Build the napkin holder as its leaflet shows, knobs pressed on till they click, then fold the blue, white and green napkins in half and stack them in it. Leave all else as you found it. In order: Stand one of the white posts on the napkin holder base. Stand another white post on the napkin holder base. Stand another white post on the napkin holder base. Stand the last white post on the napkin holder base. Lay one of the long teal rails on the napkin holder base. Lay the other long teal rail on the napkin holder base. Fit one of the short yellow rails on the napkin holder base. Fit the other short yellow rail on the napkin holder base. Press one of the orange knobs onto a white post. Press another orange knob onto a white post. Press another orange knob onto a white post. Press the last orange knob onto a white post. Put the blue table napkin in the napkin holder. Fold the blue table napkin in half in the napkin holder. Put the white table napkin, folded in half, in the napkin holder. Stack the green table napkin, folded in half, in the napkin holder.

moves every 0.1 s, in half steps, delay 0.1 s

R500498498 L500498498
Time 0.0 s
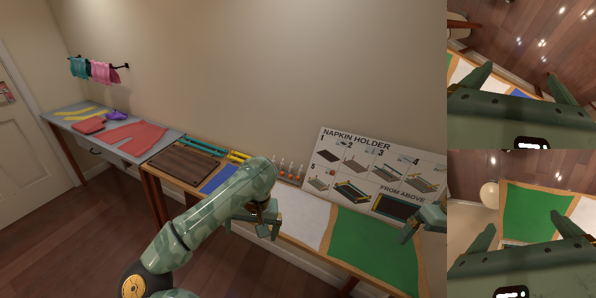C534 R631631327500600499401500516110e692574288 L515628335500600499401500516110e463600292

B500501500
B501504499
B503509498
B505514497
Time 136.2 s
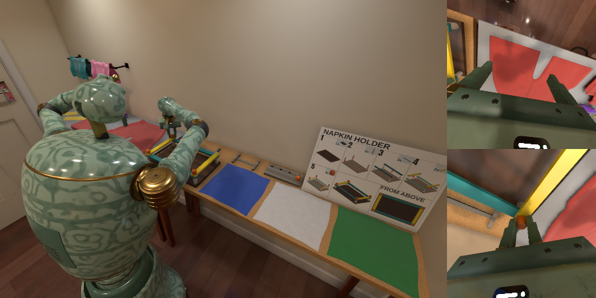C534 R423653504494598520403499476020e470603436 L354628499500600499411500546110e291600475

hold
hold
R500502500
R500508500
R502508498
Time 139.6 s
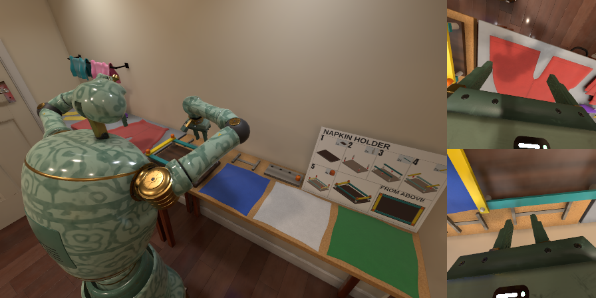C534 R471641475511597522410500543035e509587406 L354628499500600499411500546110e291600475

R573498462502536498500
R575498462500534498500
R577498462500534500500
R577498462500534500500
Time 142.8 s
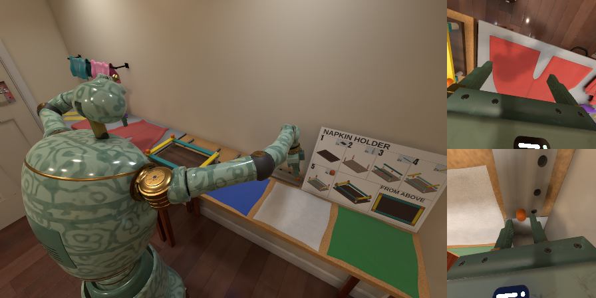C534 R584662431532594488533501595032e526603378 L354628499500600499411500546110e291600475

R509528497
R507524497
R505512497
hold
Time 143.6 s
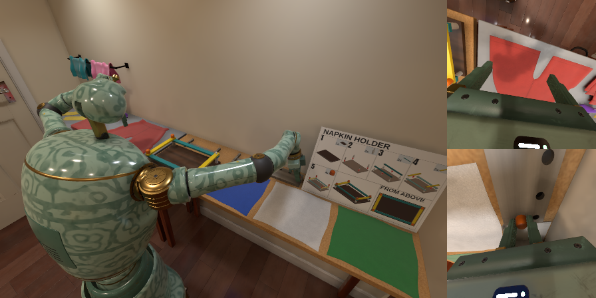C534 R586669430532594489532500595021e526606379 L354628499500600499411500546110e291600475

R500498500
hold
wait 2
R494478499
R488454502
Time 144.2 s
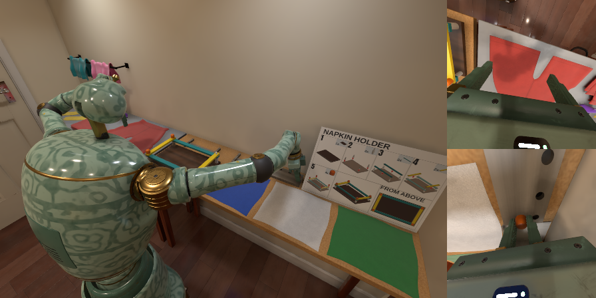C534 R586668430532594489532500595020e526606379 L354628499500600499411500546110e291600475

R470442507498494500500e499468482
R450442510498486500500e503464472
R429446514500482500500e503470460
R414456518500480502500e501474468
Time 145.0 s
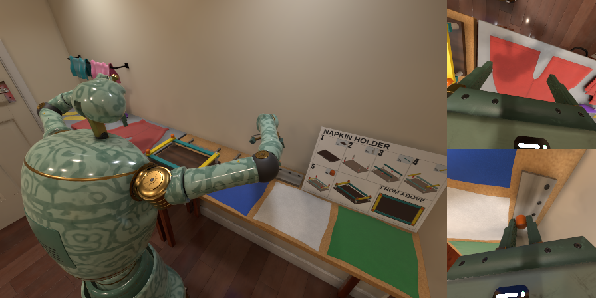C534 R559649438535594498507500600020e526596368 L354628499500600499411500546110e291600475

R416486527500466500500
R414488528500466500500
R414488528500466502500
R414488528500466502500
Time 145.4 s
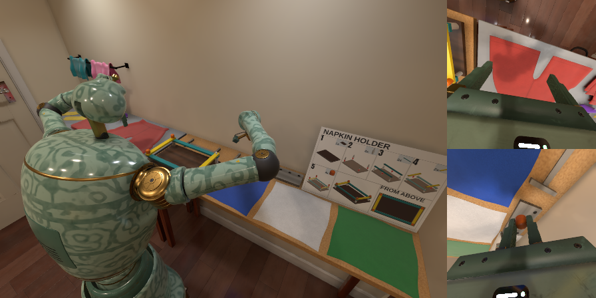C534 R542647443535594505485500599020e526594367 L354628499500600499411500546110e291600475

R414490528500466500500
R414492530500466500500
R413494532500466502500
R413496532500468502500
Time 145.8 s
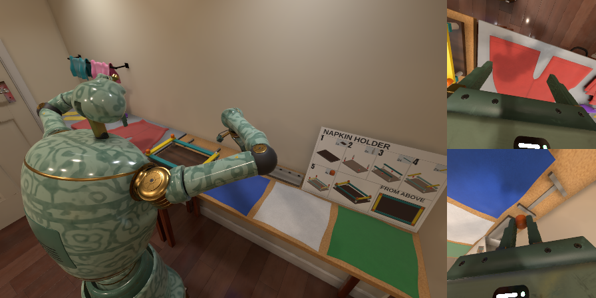C534 R524644449532594514460500592020e525592372 L354628499500600499411500546110e291600475

R413498532500468500500
R411498534500468500500e484482546
R411502536500468500500
R415506534500470500500
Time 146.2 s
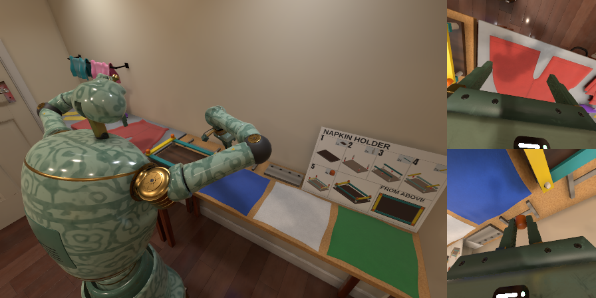C534 R502644458527594522436500577020e522589381 L354628499500600499411500546110e291600475

R430508529500476502500
R450508520500484502500
R476504510502492500500
R493500503
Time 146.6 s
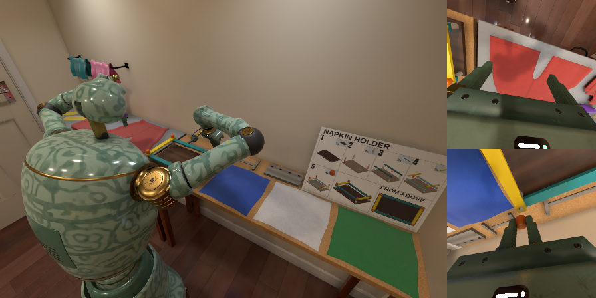C534 R488646464523594525425500566020e518588391 L354628499500600499411500546110e291600475

hold
hold
R498508498
R499514496
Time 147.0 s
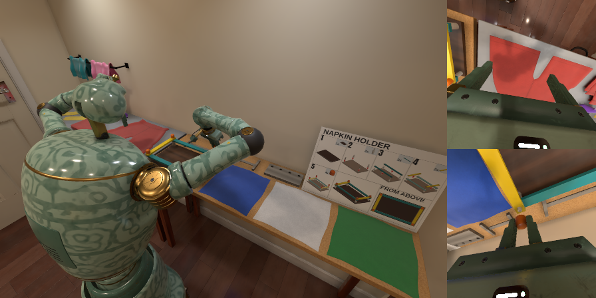C534 R488646464522594526425500566020e518589391 L354628499500600499411500546110e291600475

R501516496
R500516498
R500514500
R500512500
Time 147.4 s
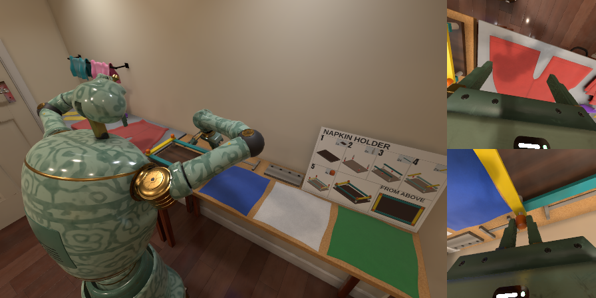C534 R488650464522594526425500566020e519590392 L354628499500600499411500546110e291600475

R500512498
R500512498
R500510500
R500510500
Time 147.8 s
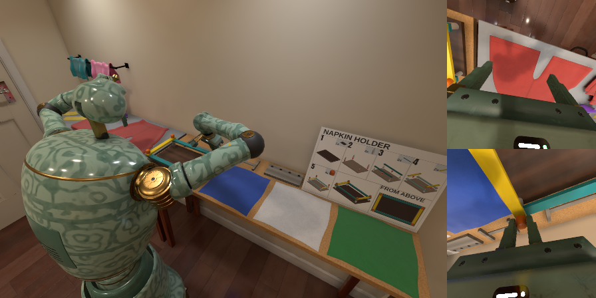C534 R488653464522594526425500566020e519592392 L354628499500600499411500546110e291600475

R498510498
R500510498
hold
hold
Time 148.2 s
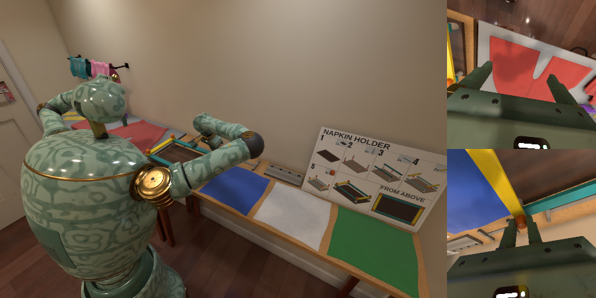C534 R488653464523594527425500566020e519593392 L354628499500600499411500546110e291600475

R500506498
R500500498
R500496498
R500494498
hold
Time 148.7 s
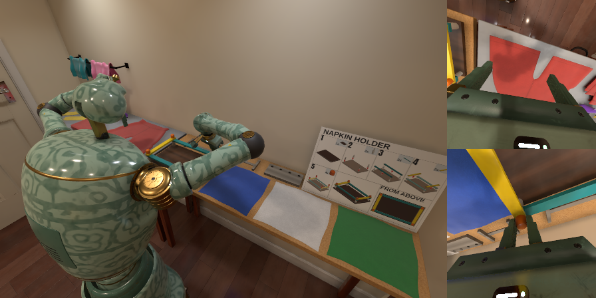C534 R488653464522594526425500566020e519593392 L354628499500600499411500546110e291600475

hold
hold
R500504500
R500510500
R498508498
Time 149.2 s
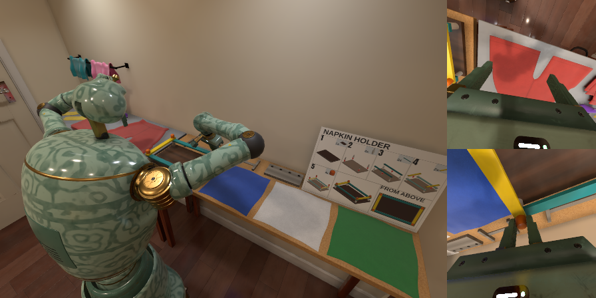C534 R488653464522594526425500566020e519593392 L354628499500600499411500546110e291600475

R498508498
hold
hold
R500504498498500502515
R500502498
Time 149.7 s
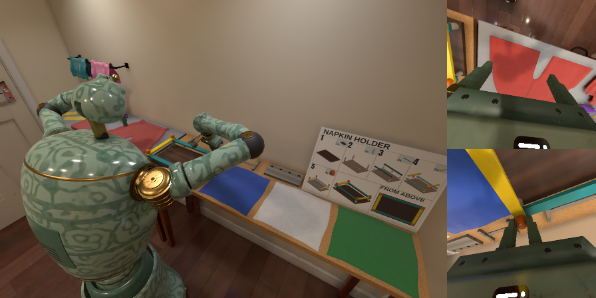C534 R488653464523594527425500566020e519593392 L354628499500600499411500546110e291600475

hold
R498494498
R498482498
R498470498
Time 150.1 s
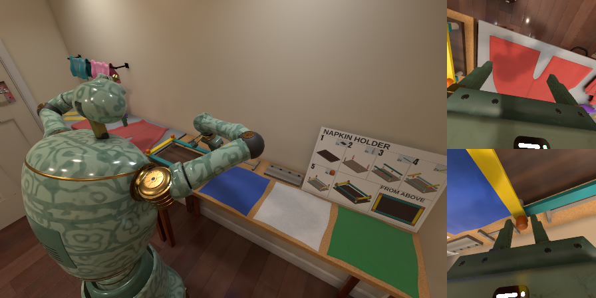C534 R488654464522594526425500566035e519593392 L354628499500600499411500546110e291600475

R495456495
R490446488
R485446481
R483456481
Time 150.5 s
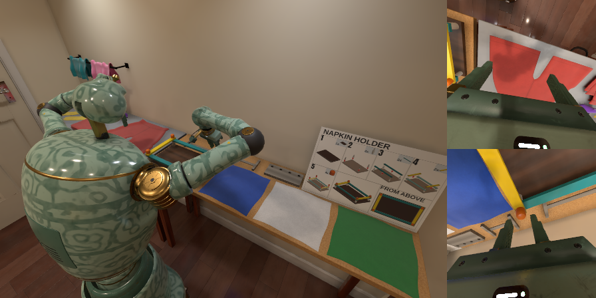C534 R487644462522594526425500566035e518587390 L354628499500600499411500546110e291600475

R490476488
R497492495
hold
hold
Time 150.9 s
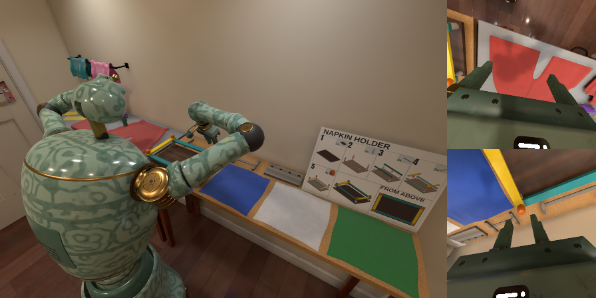C534 R485638460522594526425500566035e517583389 L354628499500600499411500546110e291600475

hold
B500492498
B500478494
B500465491
B499454489
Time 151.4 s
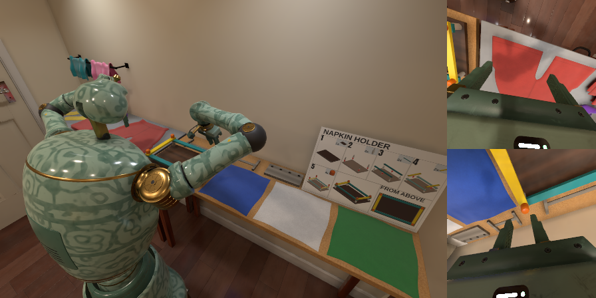C534 R489638457523594525425500566035e522583386 L358628498500600499412501547110e296600473

B499448488
B499448487
B499452488
B499460490
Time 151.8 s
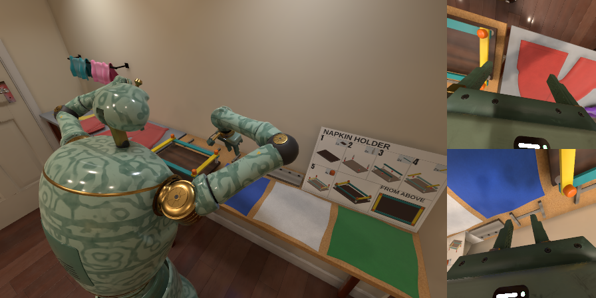C534 R512639442523594525428500569035e541583370 L383628487500600499414500550110e319600466

B500472493
B500487497
hold
hold
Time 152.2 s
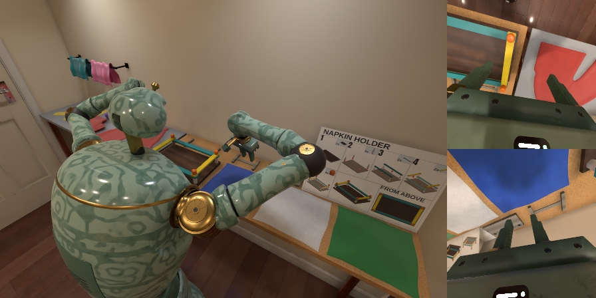C534 R525639433524594524429499571035e552583361 L398628481499600500415500552110e332600461

hold
hold
hold
hold
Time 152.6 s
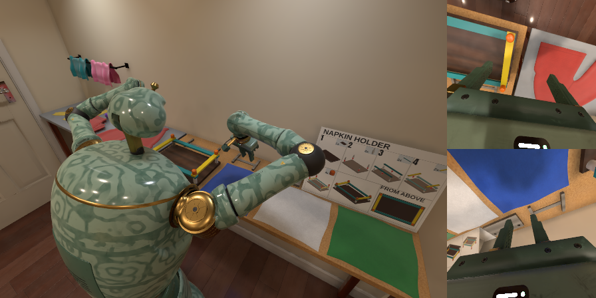C534 R524639433524594524429500571035e552583361 L397628481500600499415500552110e332600461

R501498496498492500500 L511502494500506500497
R503500492498484500500 L527504486500514500491e514490511
R506502489496476501500 L542506481500522500500
R504500487494470501500 L554506479500526500494
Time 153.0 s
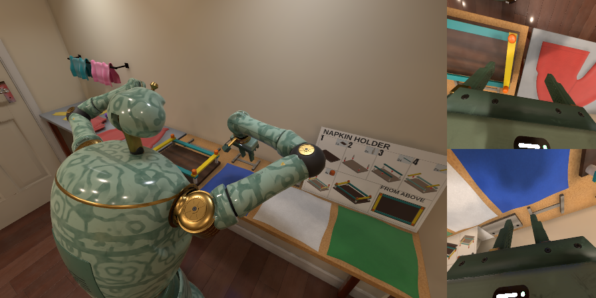C534 R525639433523594524425501566035e553584359 L400629480500600499417500556101e333599462

R504502487494468501500 L559508477500530500500
R504504487493466503500 L559508475500530498494
R506504487493466503500 L559508473500530498500
R504504487494468501500 L559508475502530500494
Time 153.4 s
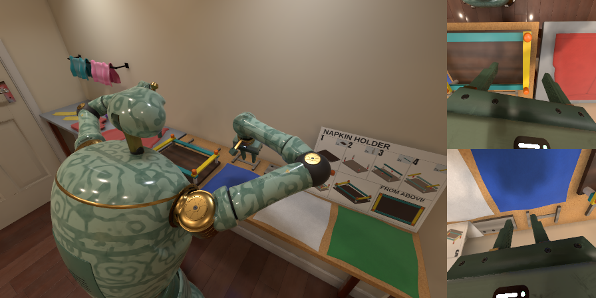C534 R526639430515596524411502546035e556588355 L412631475500600499432500573089e343598468

R505506485494468501500 L559510475500528500500
R505506485494466501500 L559510473500528498494
R504506487494466501500 L561508474500530498500
R502506486494468501500 L561508474500530498495
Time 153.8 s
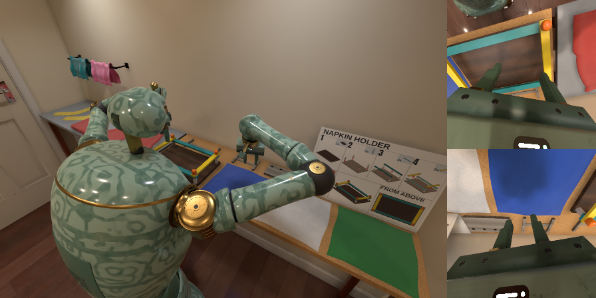C534 R527641427508597523402503521035e558592351 L426633469499600500450500587077e356598474

R504508487494468501500 L561510474500530498500
R503508484494466501500 L561510474500530500493e569516514
R503508484494466501500 L562510472500528500500
R505508485494468501500 L563508472500528498494
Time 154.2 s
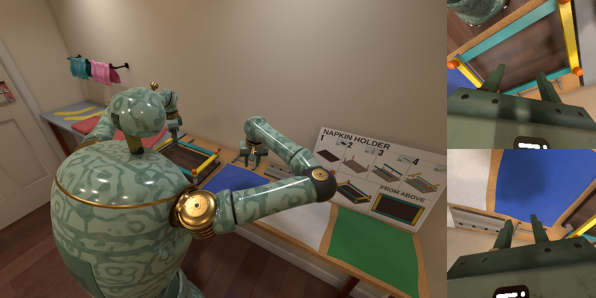C534 R528642424502598520400502499035e559596349 L438635464500600500469500595065e371599477

R504508487494468501500 L565508472500530498500
R502508486494468501500 L568508471500530498494
R503510484492468499500 L570506471500528498500e576516494
R505510485494466497500 L570506469500528500494e581518489
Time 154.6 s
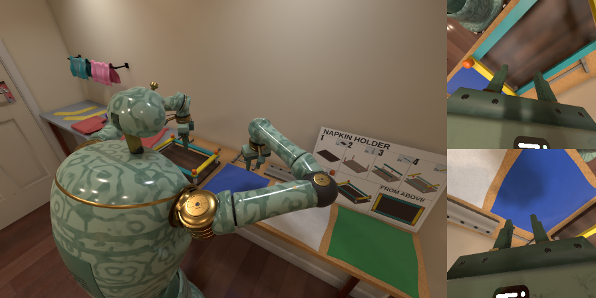C534 R529645421496599514405500470035e559598347 L455638457500600500494500600053e387601478

R504512487494466497500 L570508469500530500500
R505514485495468495500 L570510469502530498494
R503514484495468495500 L566510470500530498500
R502516486495466495500 L563512472500530498495
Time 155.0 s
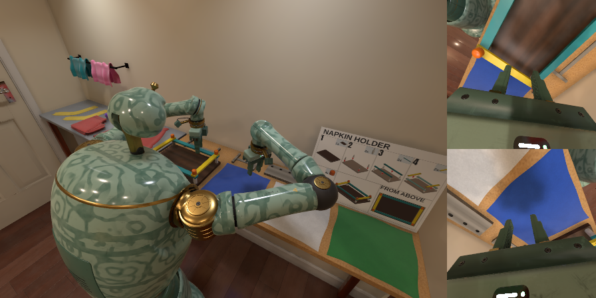C534 R530647418496600508415501447035e560601347 L470640450499600500516500599041e404605474

R504518487495466495500 L561516474500528498500
R504520487495468495500 L557522475500528498500
R503520484495468495500 L552538478502524498500
R502518486495468495500 L546552479502520498500
